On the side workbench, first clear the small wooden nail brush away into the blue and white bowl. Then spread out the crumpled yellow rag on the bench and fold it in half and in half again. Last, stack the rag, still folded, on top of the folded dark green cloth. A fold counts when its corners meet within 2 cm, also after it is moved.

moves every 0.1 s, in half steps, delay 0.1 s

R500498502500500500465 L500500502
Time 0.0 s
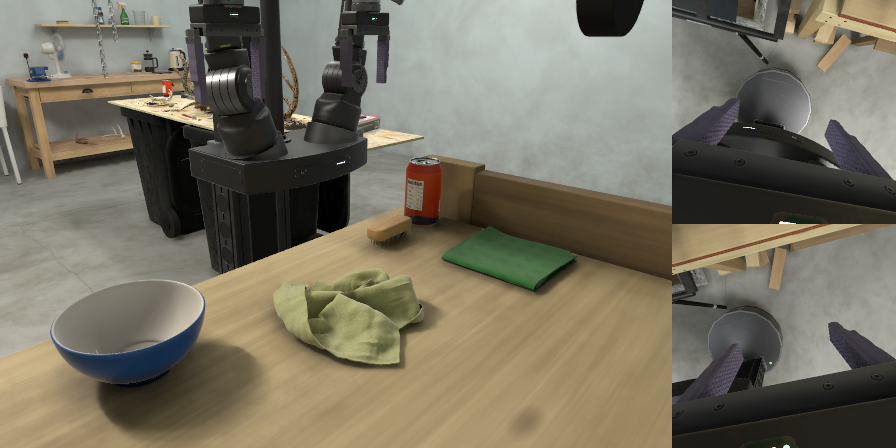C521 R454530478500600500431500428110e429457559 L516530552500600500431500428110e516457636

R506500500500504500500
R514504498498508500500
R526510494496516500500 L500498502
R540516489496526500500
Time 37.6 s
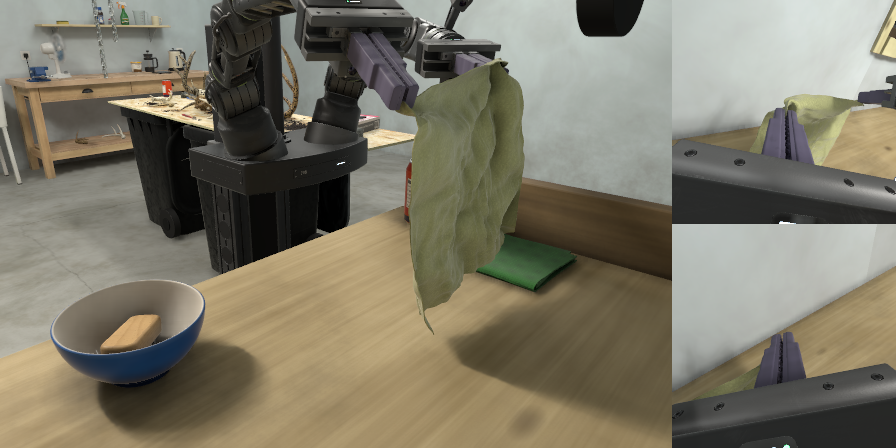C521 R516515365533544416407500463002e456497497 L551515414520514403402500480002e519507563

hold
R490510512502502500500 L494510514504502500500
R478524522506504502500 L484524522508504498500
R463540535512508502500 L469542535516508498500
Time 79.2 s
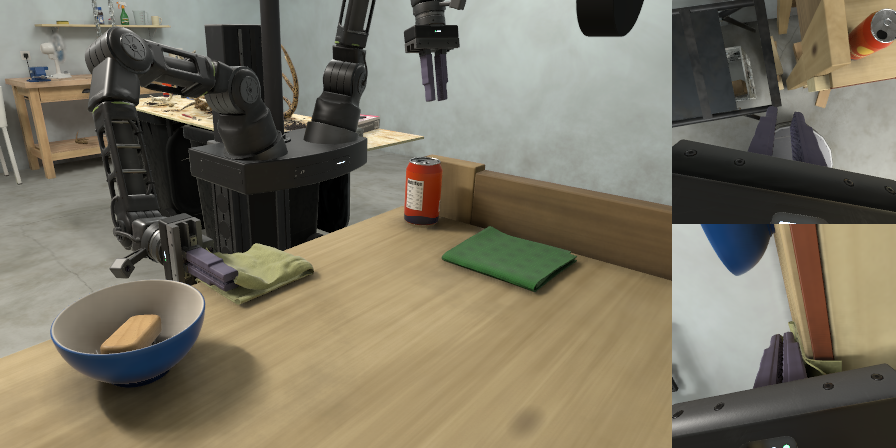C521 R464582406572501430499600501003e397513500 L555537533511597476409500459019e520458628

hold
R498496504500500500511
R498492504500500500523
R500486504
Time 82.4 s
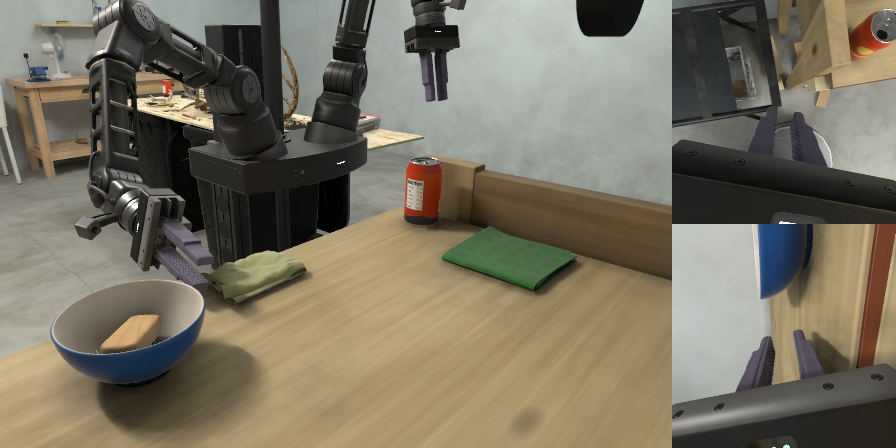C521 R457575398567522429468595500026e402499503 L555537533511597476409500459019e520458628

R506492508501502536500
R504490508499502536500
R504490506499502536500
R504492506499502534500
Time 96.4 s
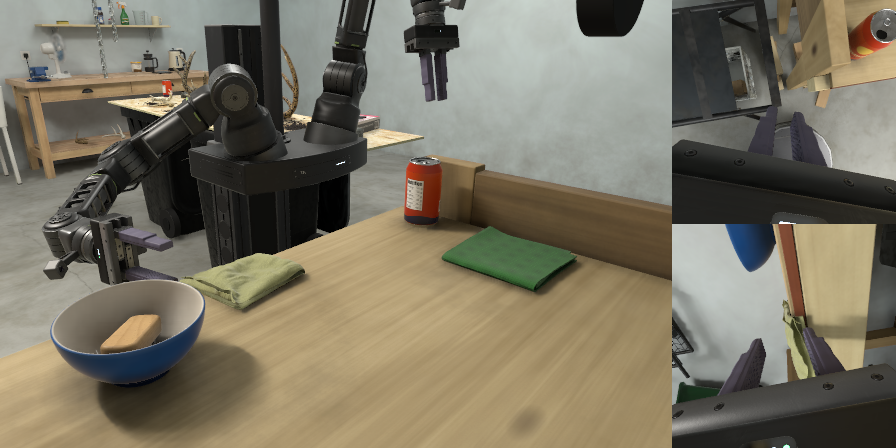C521 R437585422585495447504600496050e374574542 L555536533511597476409500459019e520458628

hold
hold
hold
hold
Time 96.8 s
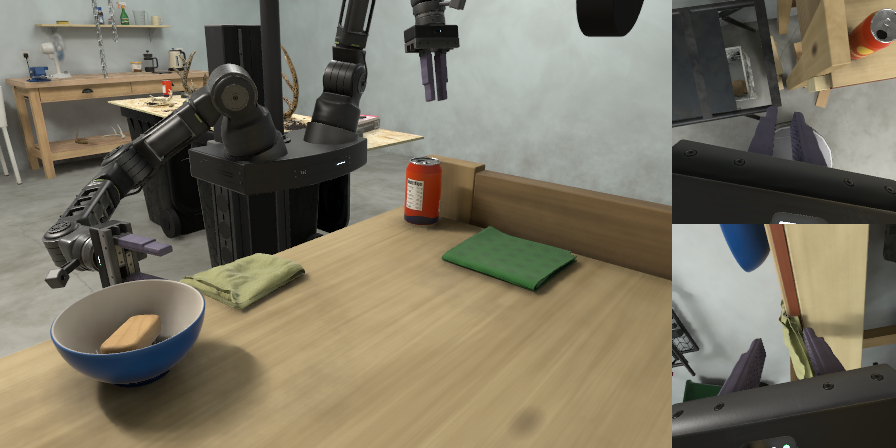C521 R437586422585493448506600496050e375576542 L555536533511597476409500459019e520458628

R512504492498498496500
R522508482494496490500e523512466
R530506473494496488500e525506456
R532502471494496490500e525502454
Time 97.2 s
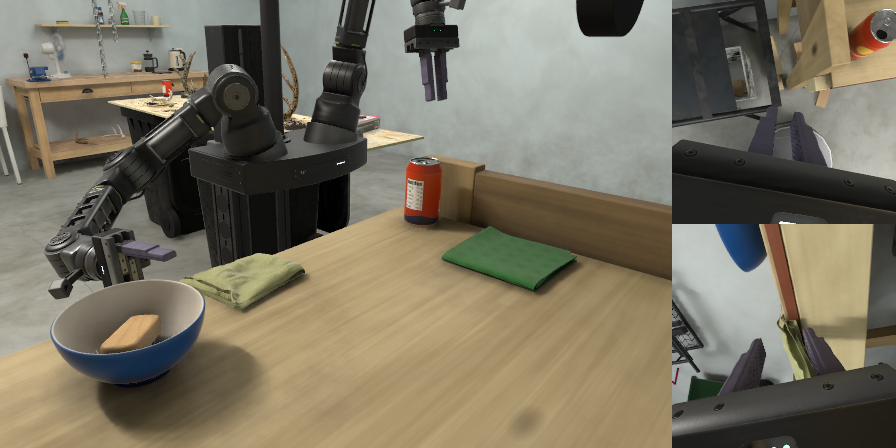C521 R440587419585487449511599494050e378577538 L555536533511597476409500459019e520458628

R530498477496496494500e521500460
R524494484498494498490e515496468
R514490494500488500500e513486460
R506488502500478500480
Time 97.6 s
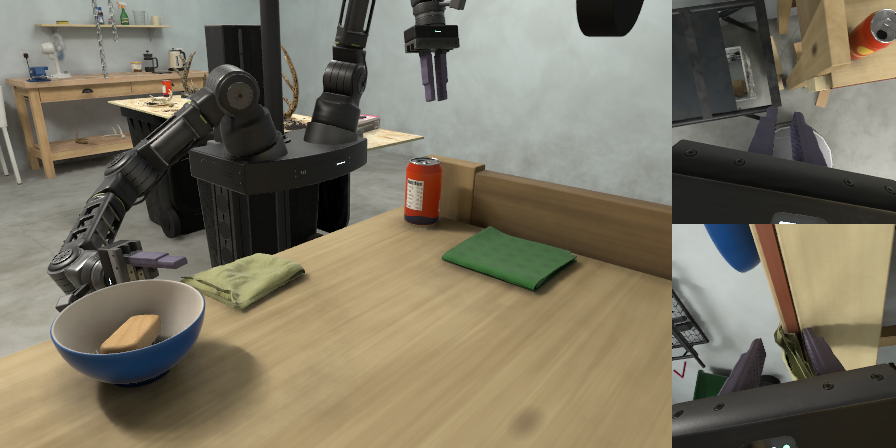C521 R446587414587483454515599492050e382577529 L555537533511597476409500459019e520458628

R504486504502472506500
R506486506504470512472
R508486506504470514500
R508488504502476512500e525434436
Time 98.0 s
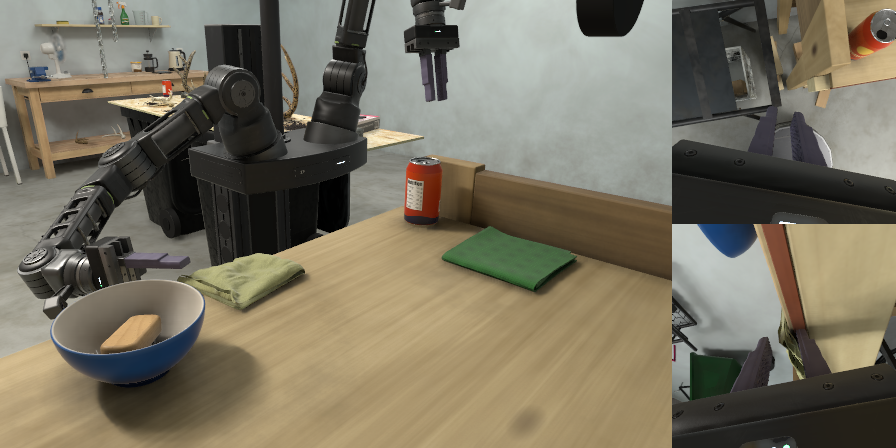C521 R447585415596489473511599497029e386569516 L555537533511597476409500459019e520458628

R504492502e509444460
R496494502500498502500
R500498504
hold
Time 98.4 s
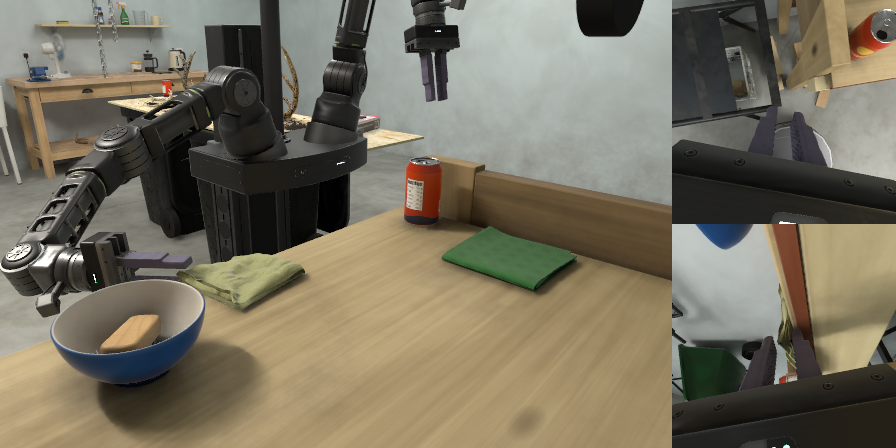C521 R447583415598493481507600498022e389560507 L555537533511597476409500459019e520458628

hold
hold
R500498504500500500496
hold
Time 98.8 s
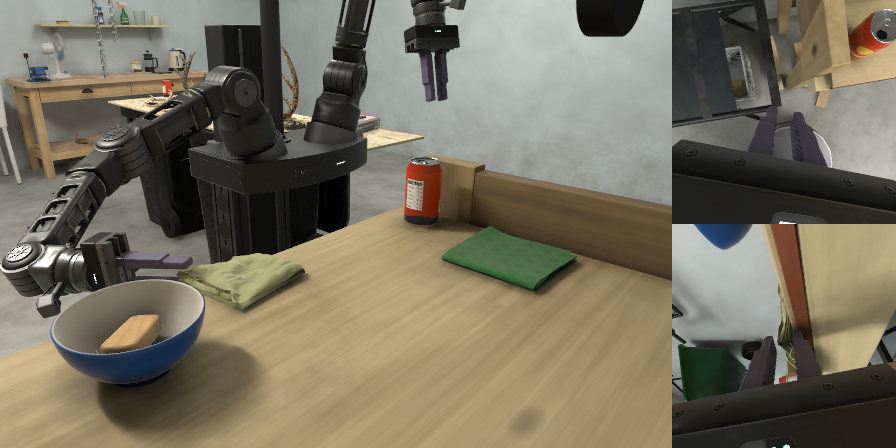C521 R447584415598493481507600499022e390560507 L555537533511597476409500459019e520458628

hold
R500496502
R500496502500500500496
hold
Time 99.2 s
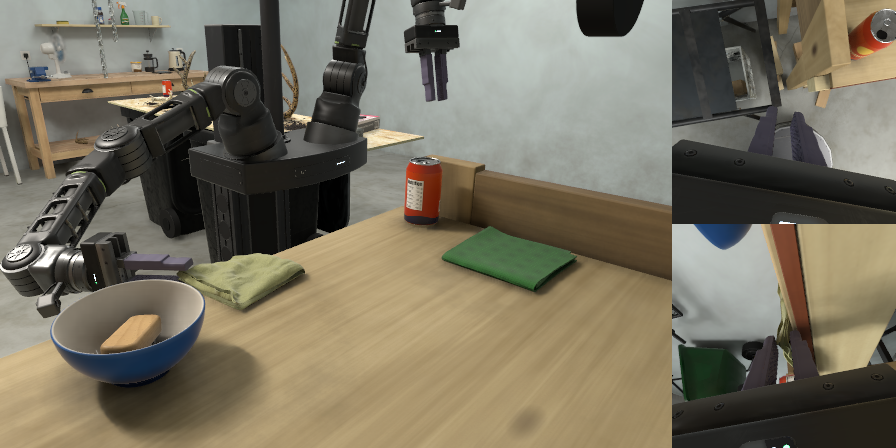C521 R447584415598493481507600499014e389560507 L555537533511597476409500459019e520458628

R500498502500500500496
hold
R500498504500500500497
hold
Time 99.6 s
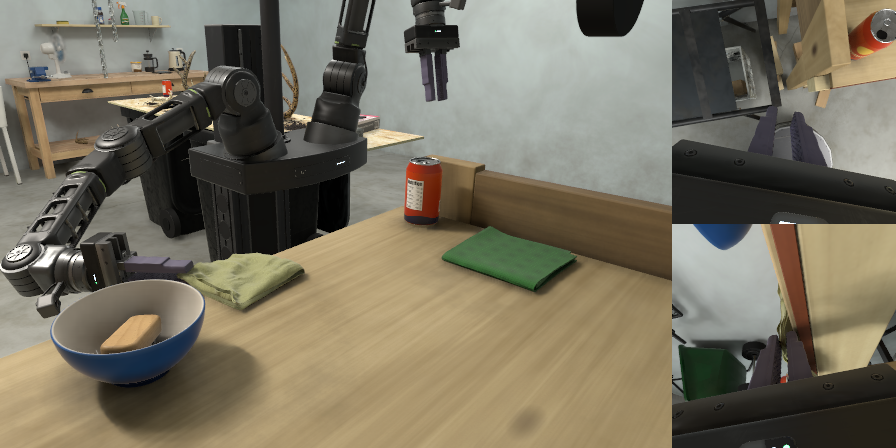C521 R447584415598493481507600499006e390560507 L555537533511597476409500459019e520458628

R500496502498500500497
R500496502
hold
hold
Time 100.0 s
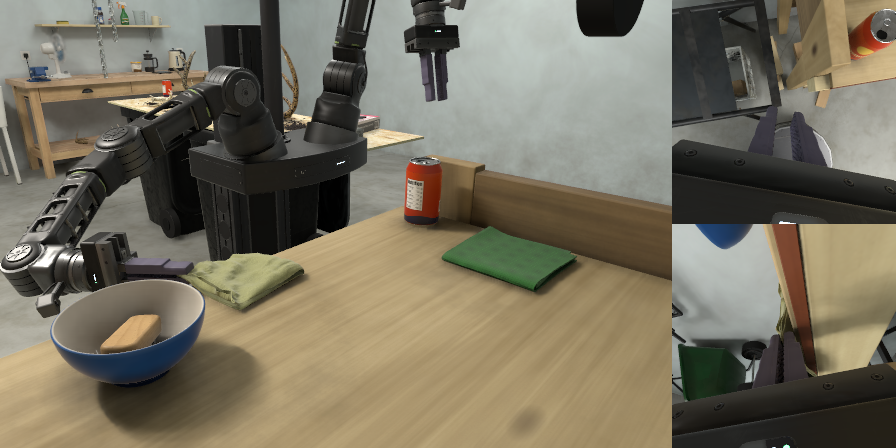C521 R447584415598493481507600498004e390560507 L555537533511597476409500459019e520458628

R502490502502502506500
R504482502504502514505
R508472504504500520500
R512464502504500524500
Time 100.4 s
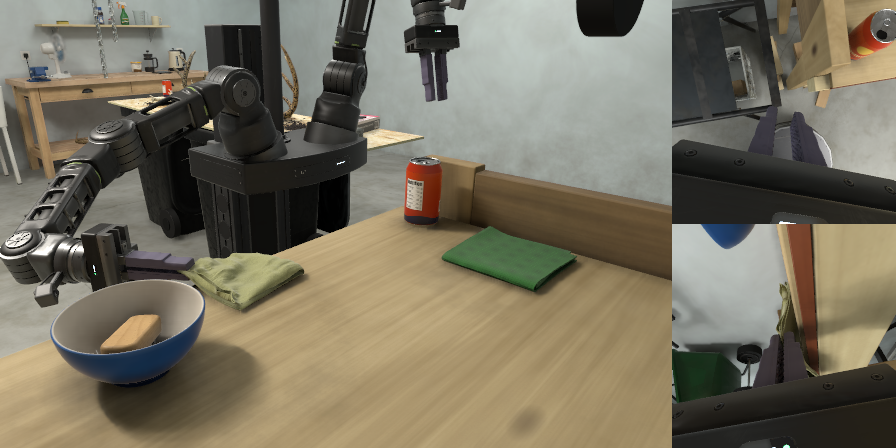C521 R448581415598500480500600500004e386556509 L555537533511597476409500459019e520458628

R516458502504500528500
R520458504504500526500
R516466504504500520500
R512474502502500514500
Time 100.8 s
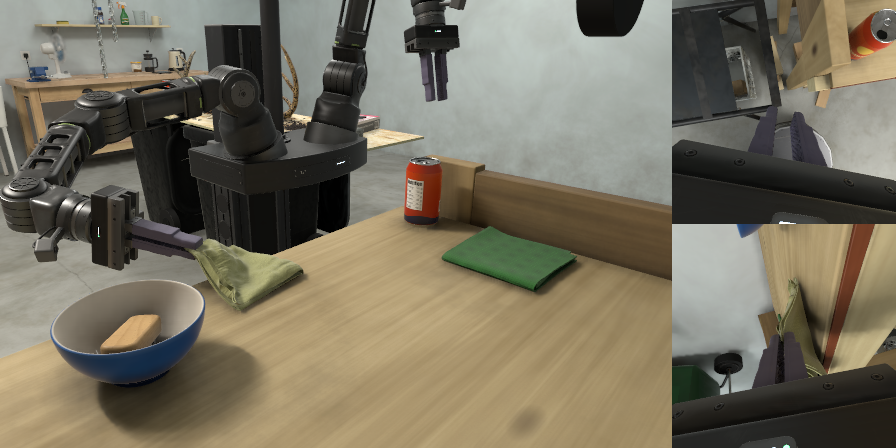C521 R452573415596519481481598504004e380542510 L555537533511597476409500459019e520458628

R506484502500500508500
hold
hold
hold
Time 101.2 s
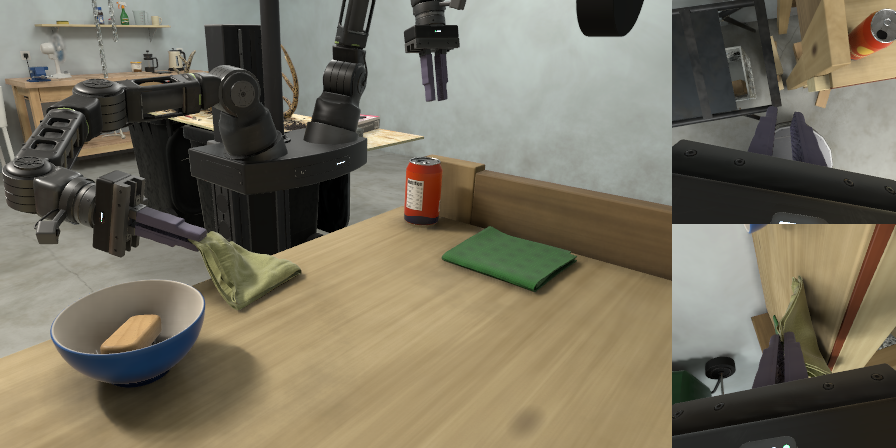C521 R453571415595524481476597505004e380536510 L555537533511597476409500459019e520458628

R506490502500500502500
R512482502502500506500
R520472502502500510500
R528462502502500514500
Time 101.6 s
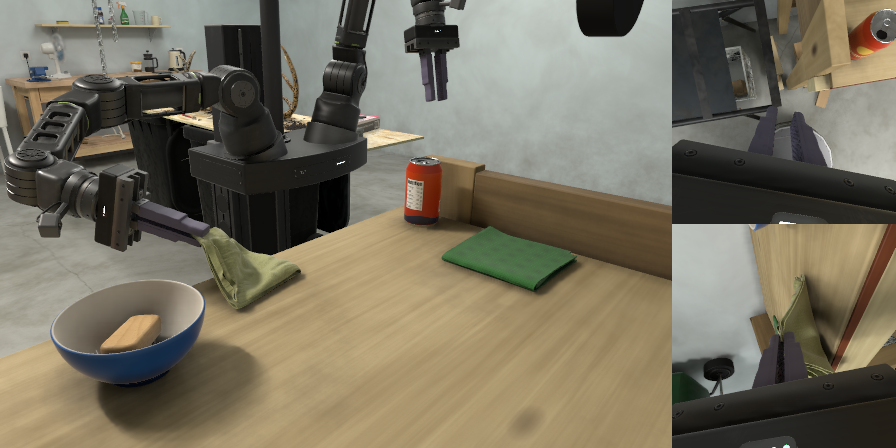C521 R455568414594527481473596506004e380534510 L555537533511597476409500459019e520458628

R538450501504500520505
R546442501504500524500
R556440503504500524500
R562440503504500522500e540434485
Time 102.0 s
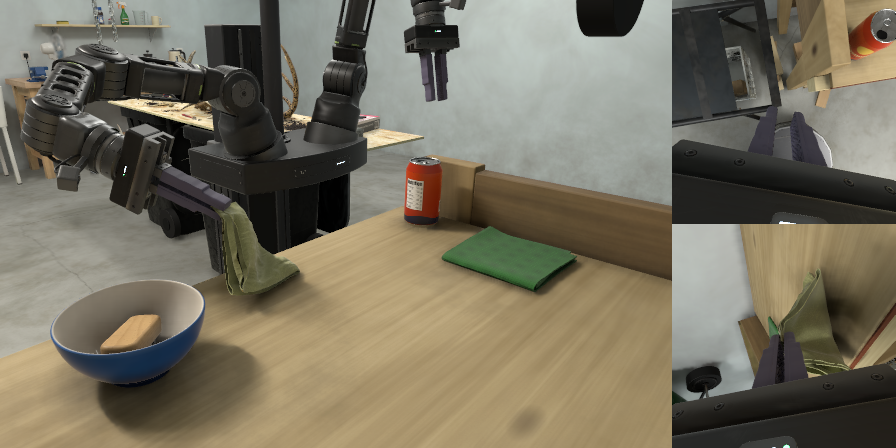C521 R464557414589542482459591508004e383519509 L555537533511597476409500459019e520458628

R572444503504500520500
R578448503502500520500
R586452504502500518500
R592456506502500516500
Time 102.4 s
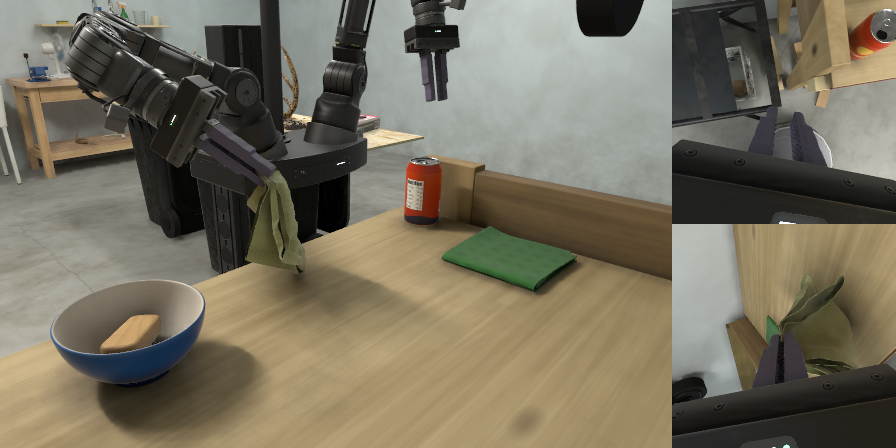C521 R480546414581556484445583511005e394505505 L555537533511597476409500459019e520458628

R594460508502500514500
R596464510502500512500
R594472514500500510500
R594478516500502508500
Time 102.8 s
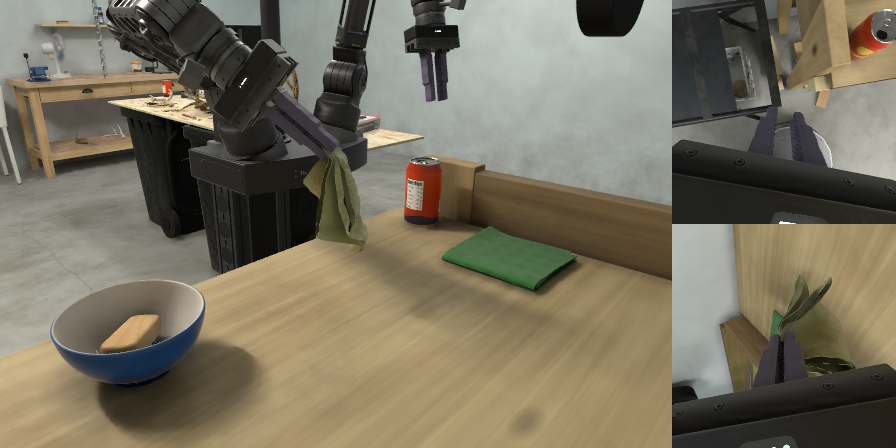C521 R502538416575564486437577513005e409497501 L555537533511597476409500459019e520458628

R594484520500502506500
R594490524e550500485
R594494526
R594496526
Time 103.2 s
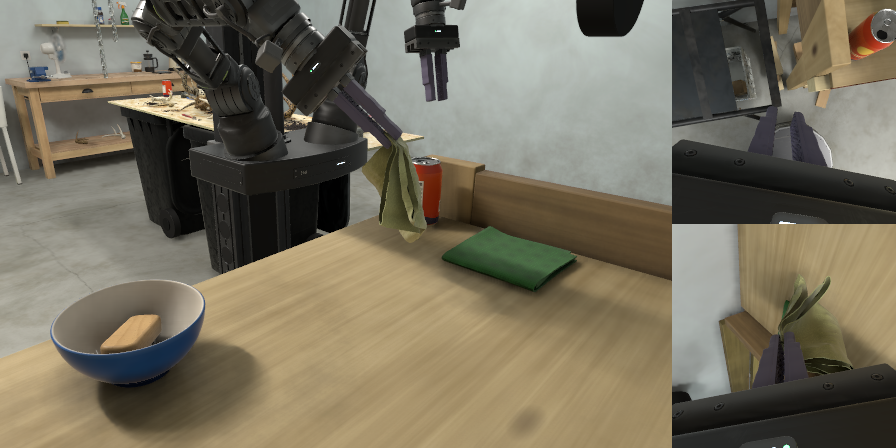C521 R523536420573567486434574513005e422495498 L555537533511597476409500459019e520458628

R595498528
R594498526
R594498526
R594498526
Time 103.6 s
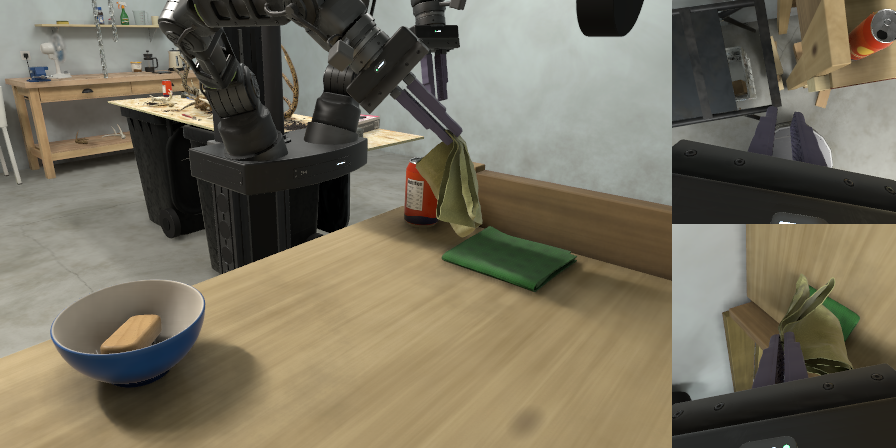C521 R544536425573567486434574513005e434495496 L555537533511597476409500459019e520458628

R595496528
R595496528
R590496526
R586498524
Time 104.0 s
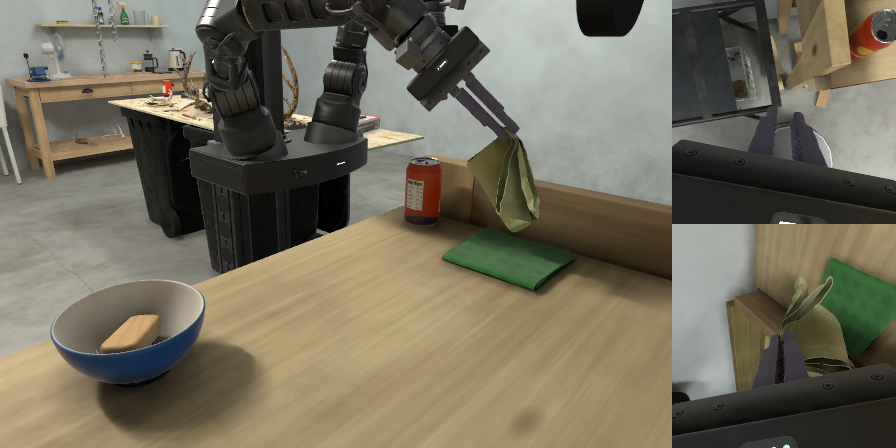C521 R566536431573567486434574513005e450498496 L555537533511597476409500459019e520458628

R572498521
R558498517
R540498513
R526498510
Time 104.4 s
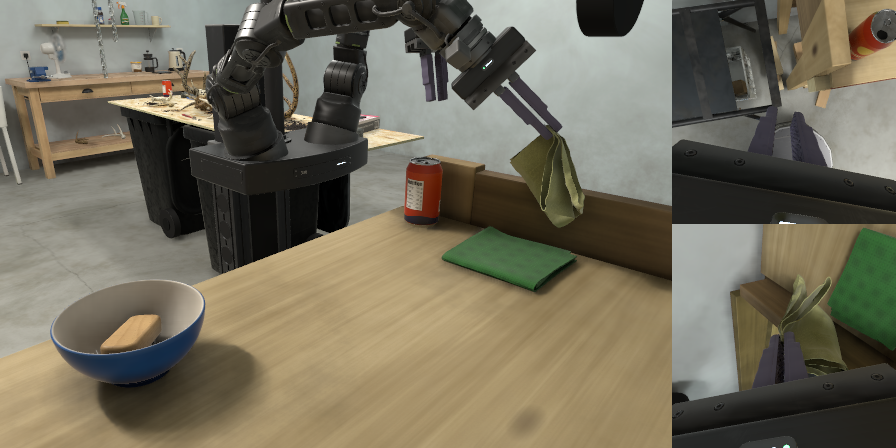C521 R581536434573567486434574513005e466503498 L555537533511597476409500459019e520458628

R510496506
hold
hold
hold
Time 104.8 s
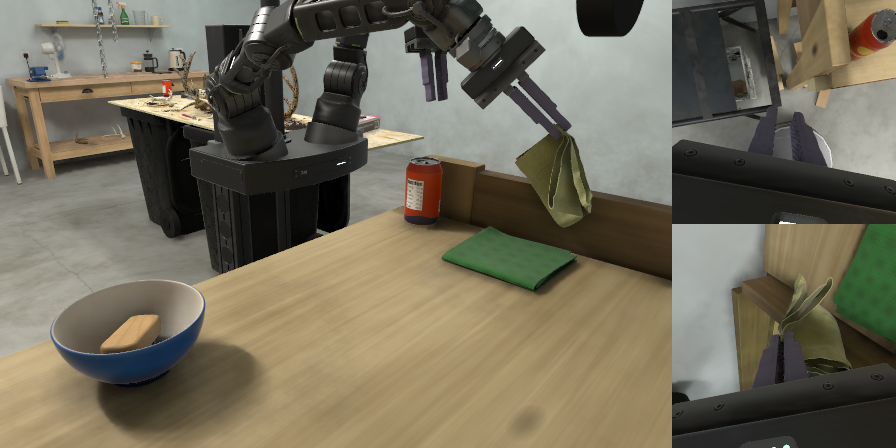C521 R583536435573567485434574513005e470504500 L555537533511597476409500459019e520458629

hold
hold
hold
R498498502
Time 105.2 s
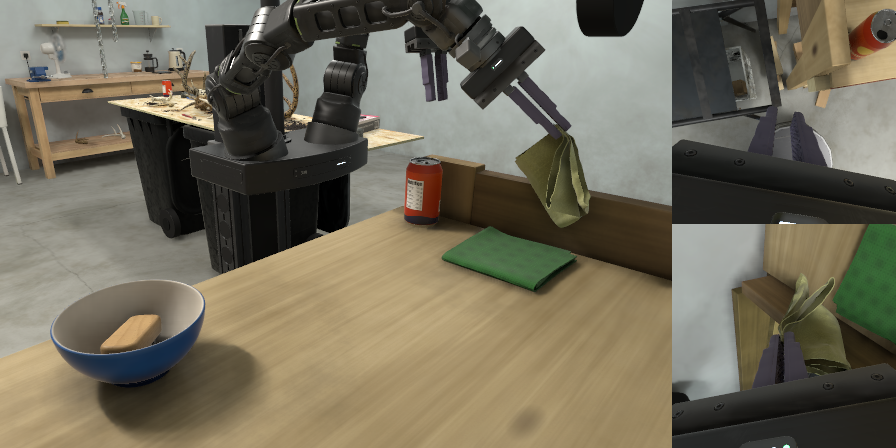C521 R583536435573567485434574513005e470504500 L555537533511597476409500459019e520458628

hold
R498498502
hold
hold
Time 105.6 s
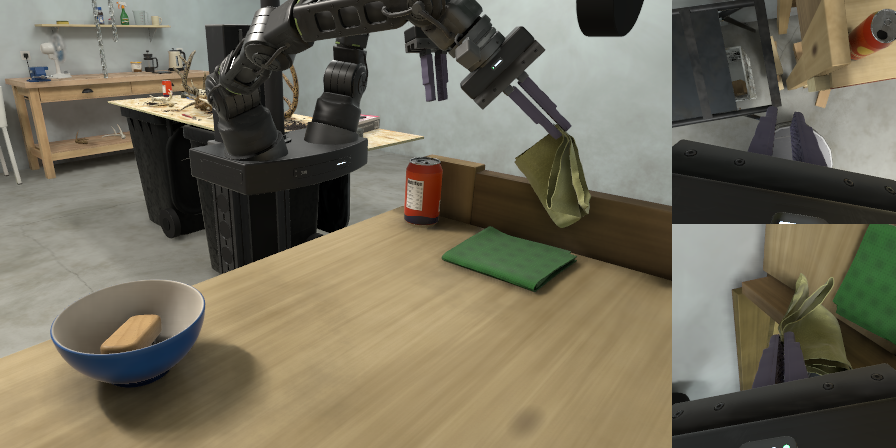C521 R583536435573567485434574513005e470504500 L555537533511597476409500459019e520458628

hold
hold
hold
hold
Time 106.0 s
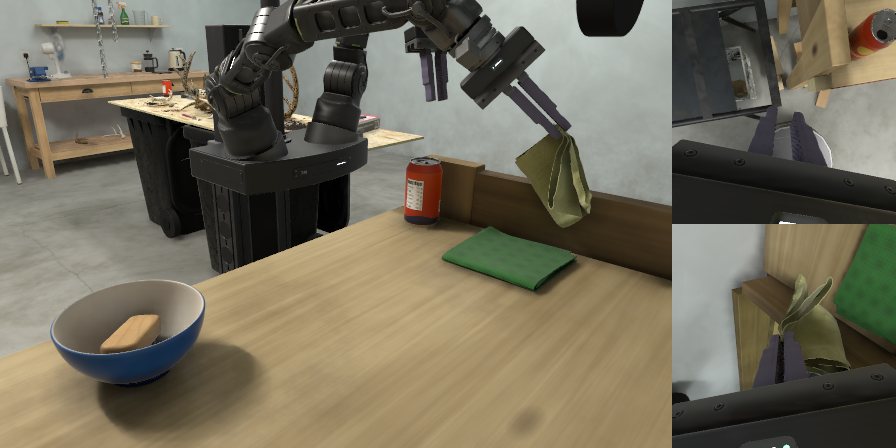C521 R583536435573567485434574513005e470504500 L555537533511597476409500459019e520458628

hold
hold
hold
hold
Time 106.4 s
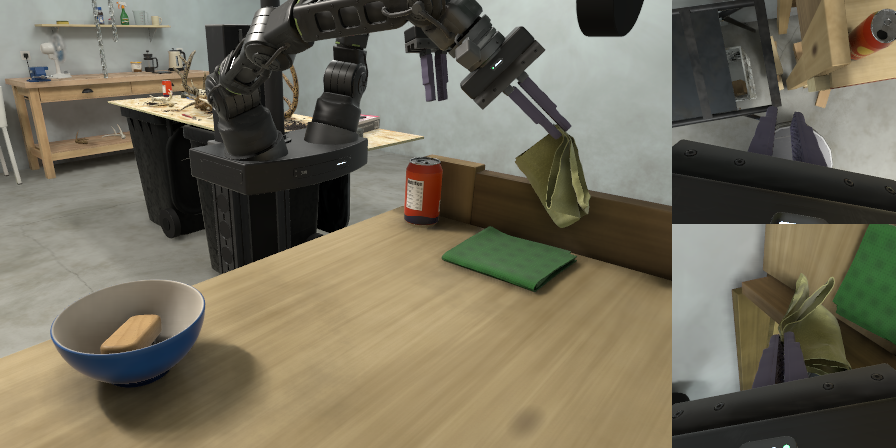C521 R583536435573567485434574513005e470504500 L555537533511597476409500459019e520458628

hold
hold
R492504504
R484512504
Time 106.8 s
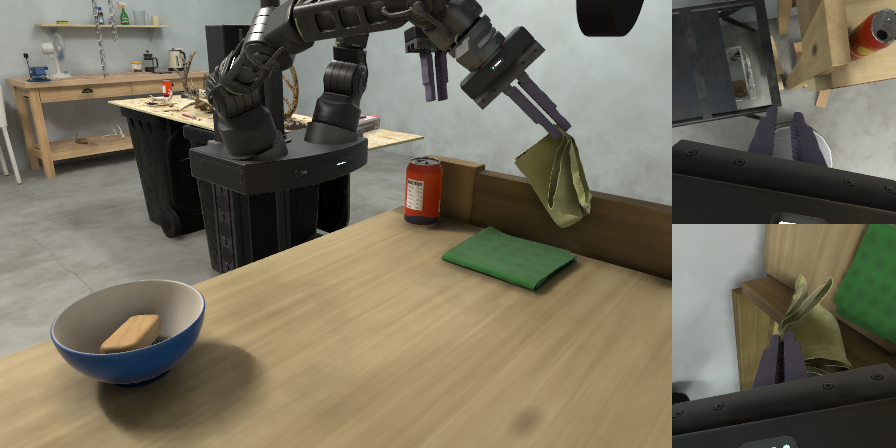C521 R583536435573567485434574513005e470504500 L555537533511597476409500459019e520458628

R474522502e458498481
R464534503e446498479
R456538501e442494483
R454542501500500498500e444494485
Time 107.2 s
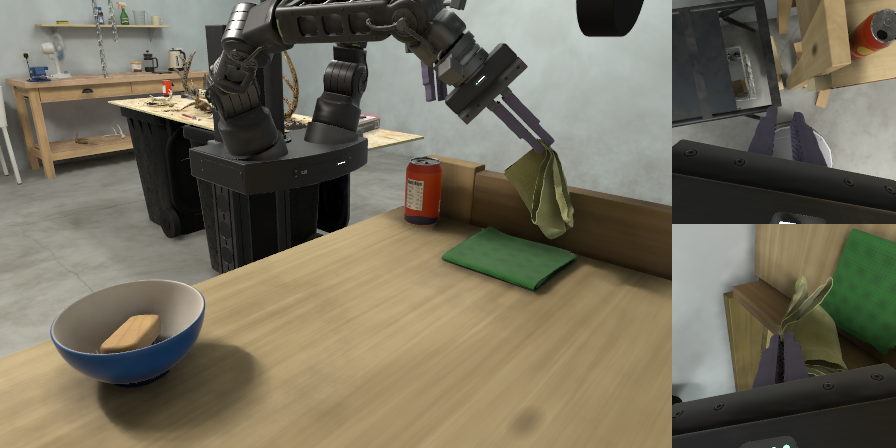C521 R577542435573567485434574513005e461503496 L555537533511597476409500459019e520458628

R454544499
R454544499500500498500
R458542499500500498500
R460542497500500498500
